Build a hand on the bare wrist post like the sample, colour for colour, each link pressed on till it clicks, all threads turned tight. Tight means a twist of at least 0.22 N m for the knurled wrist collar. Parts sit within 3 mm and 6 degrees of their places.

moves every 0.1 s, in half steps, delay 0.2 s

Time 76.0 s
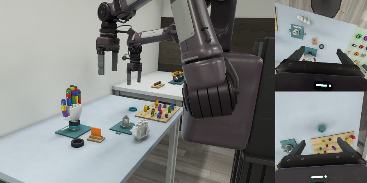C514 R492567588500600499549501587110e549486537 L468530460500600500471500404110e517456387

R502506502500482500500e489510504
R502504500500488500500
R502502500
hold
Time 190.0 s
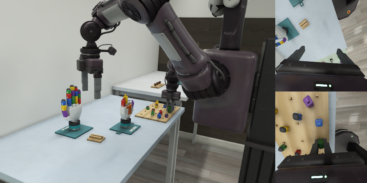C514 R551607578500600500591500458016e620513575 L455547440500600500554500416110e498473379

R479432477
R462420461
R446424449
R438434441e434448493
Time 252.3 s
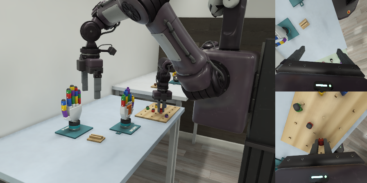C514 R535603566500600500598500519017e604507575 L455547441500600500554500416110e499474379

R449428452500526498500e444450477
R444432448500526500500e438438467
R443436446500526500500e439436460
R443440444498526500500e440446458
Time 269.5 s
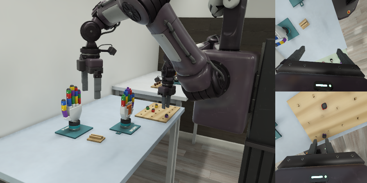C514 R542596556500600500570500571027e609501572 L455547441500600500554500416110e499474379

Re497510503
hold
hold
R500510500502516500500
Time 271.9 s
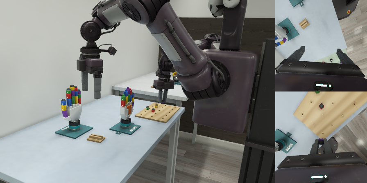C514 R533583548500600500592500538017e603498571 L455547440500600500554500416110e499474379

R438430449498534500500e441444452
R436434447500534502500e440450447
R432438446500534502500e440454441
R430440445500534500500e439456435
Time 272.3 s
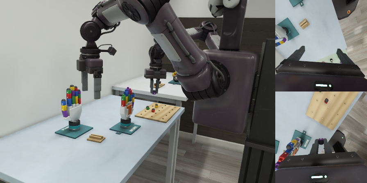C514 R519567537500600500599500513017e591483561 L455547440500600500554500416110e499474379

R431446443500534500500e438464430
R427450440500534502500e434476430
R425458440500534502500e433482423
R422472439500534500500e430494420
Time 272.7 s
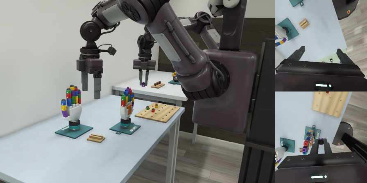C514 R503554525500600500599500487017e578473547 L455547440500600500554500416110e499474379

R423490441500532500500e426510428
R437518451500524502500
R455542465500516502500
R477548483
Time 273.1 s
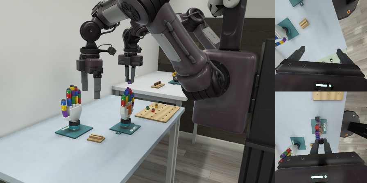C514 R486550511501600500593499463017e563471530 L455547440500600500554500416110e499474379

R494542492
R502524498
hold
hold
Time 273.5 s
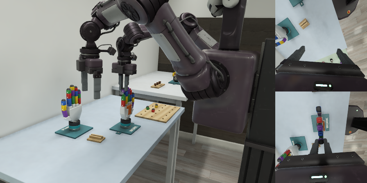C514 R481560507500600500591500458017e555477528 L455547440500600500554500416110e499473379

hold
R502506500
R502514498
R502514498
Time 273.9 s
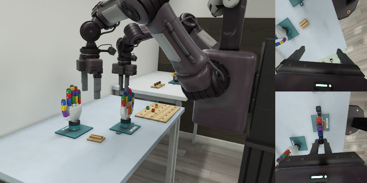C514 R481560507500600500591500458017e555478528 L455547440500600500554500416110e499474379

R502510500
R502512500
R502514500
R502516500
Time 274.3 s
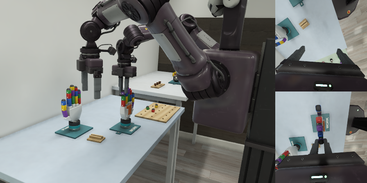C514 R481562507500600500591500458017e554479529 L455547440500600500554500416110e499473379

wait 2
R503510503
R503504503
R502506502
R502508502
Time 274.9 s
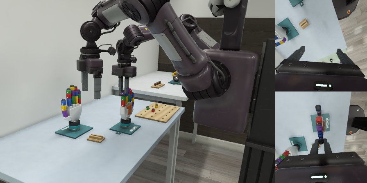C514 R481562507500600500591500458017e554479528 L455547440500600500554500416110e498474379

R503512503
R502516502
hold
hold
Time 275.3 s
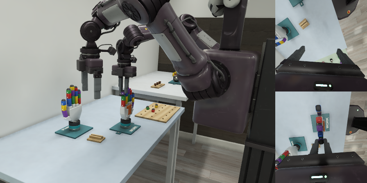C514 R481562507500600500591500458017e554479529 L455547440500600500554500416110e499473379

R503512503
R503508503
hold
R504508501
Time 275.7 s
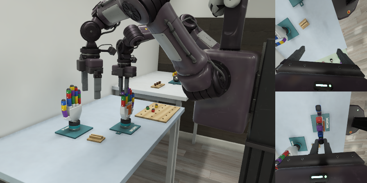C514 R481562507500600500591500458017e553479529 L455547440500600500554500416110e498473379

hold
R504508499
R502508498
R500508500
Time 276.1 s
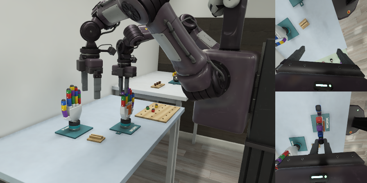C514 R481562507500600500591500458017e554479529 L455547440500600500554500416110e499473379

hold
R502508502
hold
hold
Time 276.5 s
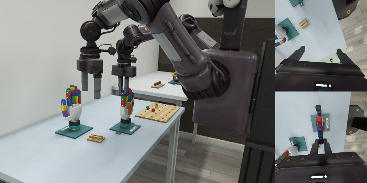C514 R481562507500600500591500458017e553479528 L455547440500600500554500416110e499474379

R503512503
R502516500
hold
R502516500500500500500
hold
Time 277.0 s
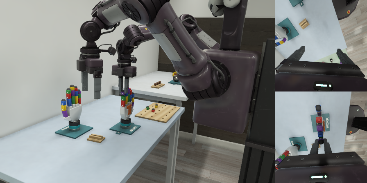C514 R481562507500600500591500458017e553479529 L455547440500600500554500416110e498473379

hold
R503512503
R503508505
hold
R505508503
R506508501
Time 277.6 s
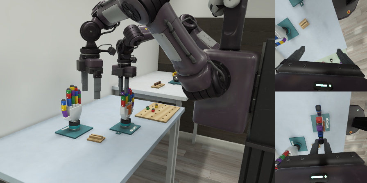C514 R481562507500600500591500458017e554479529 L455547440500600500554500416110e498474379

hold
R504508499
hold
R502508498
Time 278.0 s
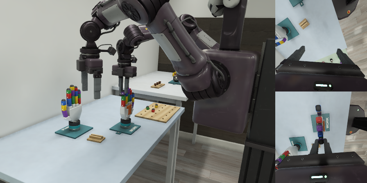C514 R481562507500600500591500458017e554479529 L455547440500600500554500416110e499473379

hold
R500508498
hold
R500508500
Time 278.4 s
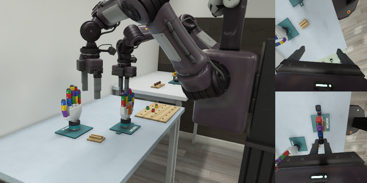C514 R481562507500600500591500458017e554479529 L455547440500600500554500416110e499473379

R500508502
R501508504
hold
R503508505
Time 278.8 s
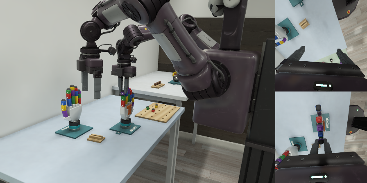C514 R480562507500600500591500458017e553479528 L455547440500600500554500416110e499474379

hold
R503512503
R504516501
hold
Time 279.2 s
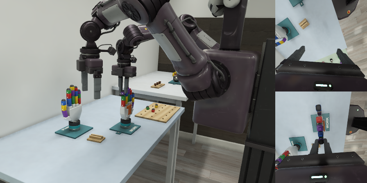C514 R480562507500600500591500458017e553479529 L455547440500600500554500416110e499473379

hold
R503512503
R505508505
R507508506
R507508504
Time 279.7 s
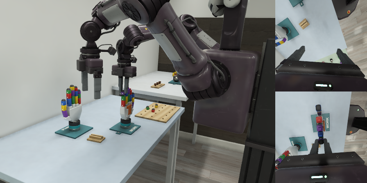C514 R481562507500600500591500458017e553479529 L455547440500600500554500416110e498473379

R508508502
hold
R508508500
R507508497
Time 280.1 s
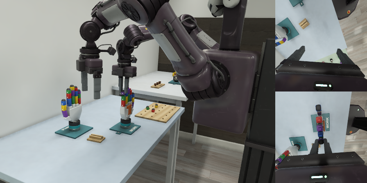C514 R481562507499600500591501458017e554479530 L455547440500600500554500416110e499473379

hold
R505508497
hold
R503508497
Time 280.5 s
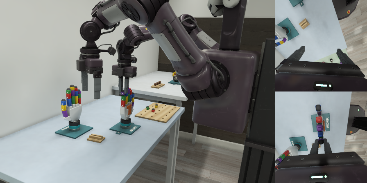C514 R481562507499600500591501458017e554479529 L455547440500600500554500416110e499473379

R500508498
hold
R500508500
hold
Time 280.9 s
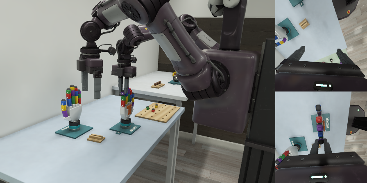C514 R480562507500600501591500458017e553479528 L455547440500600500554500416110e499474379

R500508502
R499508504
R501508504
R503508505
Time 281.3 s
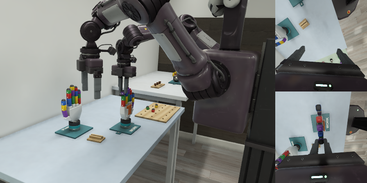C514 R480562507500600500591500458017e553479528 L455547440500600500554500416110e499474379

hold
R505508505
R507508506
hold
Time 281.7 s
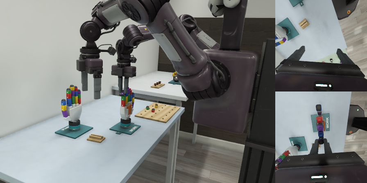C514 R480562507500600500591500458017e553479529 L455547440500600500554500416110e499473379

R505512503
R504516501
hold
hold
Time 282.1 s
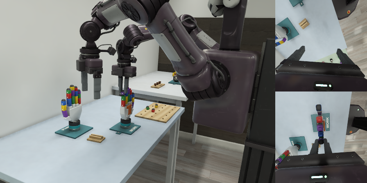C514 R480562507500600500591500458017e554479529 L455547440500600500554500416110e499473379

hold
R507512504
R511508507
hold
R510508502
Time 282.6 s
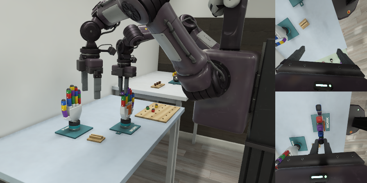C514 R480562507499600500591501458017e553479529 L455547440500600500554500416110e498473379

Re497500493
R507506497
R507502495
R505502495
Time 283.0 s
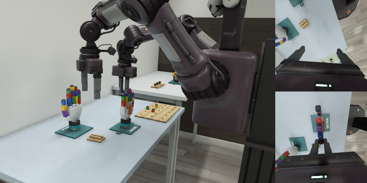C514 R481562507499600500591501458017e554479530 L455547440500600500554500416110e499474379

R505502495
R504502493
hold
R502502492
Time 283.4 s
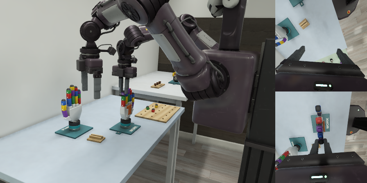C514 R481562507499600501591501458017e554479529 L455547440500600500554500416110e499474379

R499502494
R499502494
R497502493
R497502495
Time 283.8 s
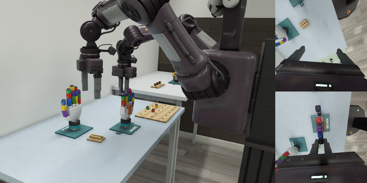C514 R481562507500600501591500458017e554479528 L455547440500600500554500416110e499474379

R497502497
hold
R496502499
hold
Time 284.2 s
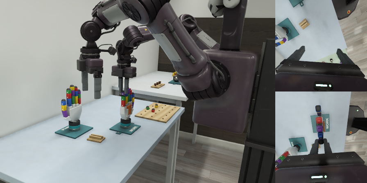C514 R481562507501600501591500458017e553479527 L455547440500600500554500416110e499474379

R496502501
R498502502
R497502503
R499502504
hold
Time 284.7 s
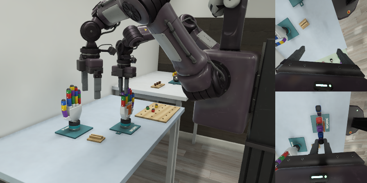C514 R481562507501600500591499458017e553479528 L455547440500600500554500416110e499474379

R501502504
R503502505
R503502503
R505502503
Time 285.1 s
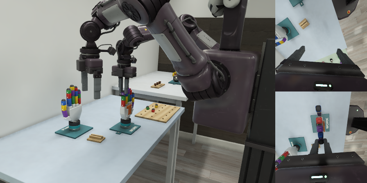C514 R481562508501600500591499458017e553479528 L455547440500600500554500416110e499474379

R506502501
R502506498
R500510498
R500510498
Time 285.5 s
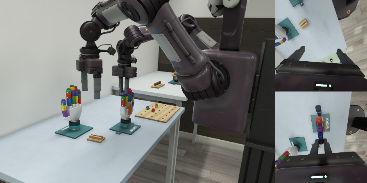C514 R481562508500600500591500458017e554479529 L455547440500600500554500416110e499474379

hold
hold
R502496498
R502486498
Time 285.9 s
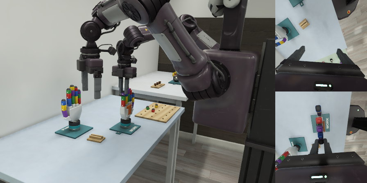C514 R481563507500600500591500458017e554479529 L455547440500600500554500416110e499474379

R502484498
R502484498
hold
hold
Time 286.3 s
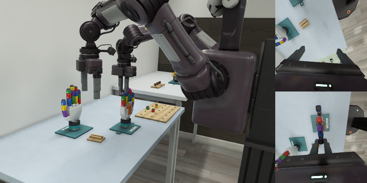C514 R481561507500600500591500458017e554479528 L455547440500600500554500416110e499474379

hold
hold
hold
R503500503
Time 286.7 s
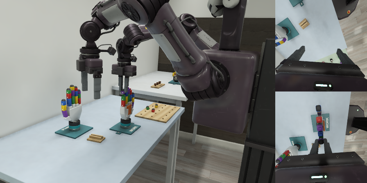C514 R481561507500600500591500458017e554478528 L455547440500600500554500416110e499474379

hold
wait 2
R504500501
R506500501
R506504501
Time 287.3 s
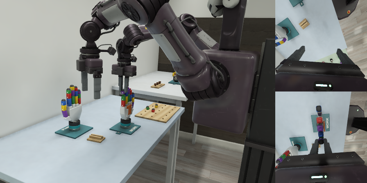C514 R481561508500600500591500458017e554478528 L455547440500600500554500416110e499474379

R504508501
R504510501
R504508501
hold
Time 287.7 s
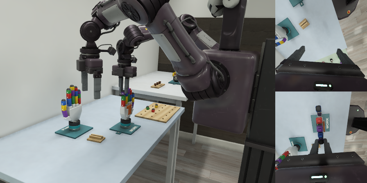C514 R481562508500600500591500458017e554479529 L455547440500600500554500416110e499474379

hold
R503516503
R503526503
R503530503
R503534503
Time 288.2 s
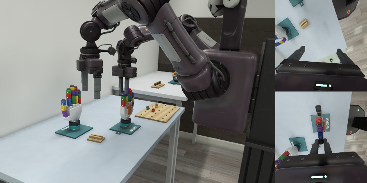C514 R481563508500600500591500458017e554479530 L455547440500600500554500416110e499474379

R503530503
hold
hold
R503514503500500498510
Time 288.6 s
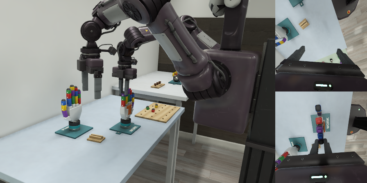C514 R481564508499600500591501458017e553480530 L455547440500600500554500416110e498474379

R503502503
R503500503
hold
hold
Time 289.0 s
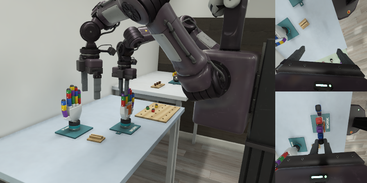C514 R481564508500600500591500458017e553480530 L455548440500600500554500416110e498474379

hold
R504496499
hold
hold
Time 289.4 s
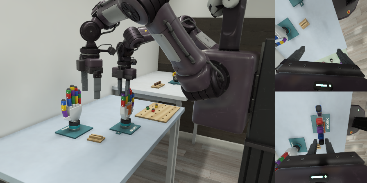C514 R481564508500600500591500458027e554480530 L455547440500600500554500416110e499474379

hold
R504478501
R507456504500496500500
R516444518500486500500e523468487
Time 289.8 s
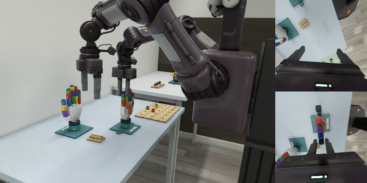C514 R481564508500600500591500458027e554480530 L455547440500600500554500416110e499474379

R526444539500474500500
R541462563500462500500
R554488580500454500500
R556510587500452500500
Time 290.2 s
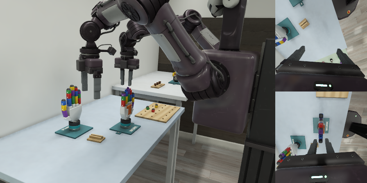C514 R484552514500600500596500472027e559473529 L455547440500600500554500416110e499474379

R557526585500452500500
R555536582500452500500e541510553
R554542580500452500500e536524557
R554548578500452500500e534532559
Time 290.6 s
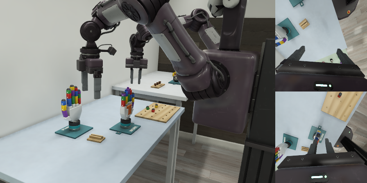C514 R496556532500600500600500508027e572470539 L455547440500600500554500416110e499474379

R552552578500452500500e532536557
R551554575502452500500e530542556
R549558573502452500500e529544552
R548560570500452500500e528548547
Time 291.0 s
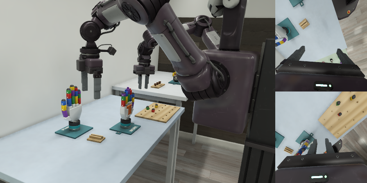C514 R507567550500600500590500543027e581476552 L455547440500600500554500416110e499474379

R548564570500450500500e529552545
R546568568502450500500e526552539
R543570565502452500500e525558536
R537572556500462500500e521566535
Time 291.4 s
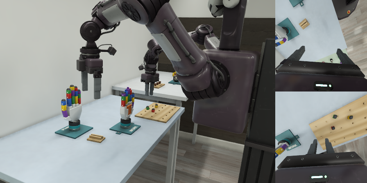C514 R517581566500600500568500573027e589487564 L455547440500600500554500416110e499474379

R532572548500472500500e516562530
R522560532502484500500e508550520
R511542515
R505520503
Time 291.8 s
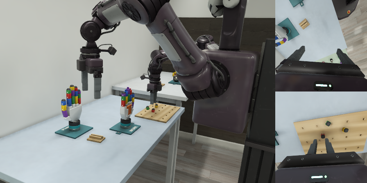C514 R525597578500600500547500588027e594500571 L455547441500600500554500416110e499474379

hold
hold
hold
hold
